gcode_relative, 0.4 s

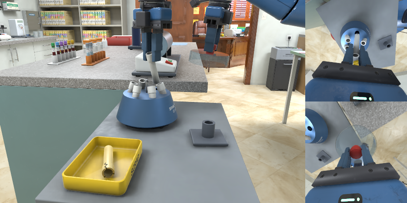R 477 -180 192, 12 0 -99, -13 -99 -2, 35. L 601 22 182, 1 0 -100, -96 29 0, 21. Base. Camera 345 634 271, 37 -88 -31, -92 -38 0

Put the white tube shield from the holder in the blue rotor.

T1 G91 G1 X0.0 Y0.0 Z0.0 A0.0 B0.0 C0.0 S0.0
T2 G91 G1 X0.5 Y0.9 Z-13.4 A0.0 B0.0 C0.0 S0.0
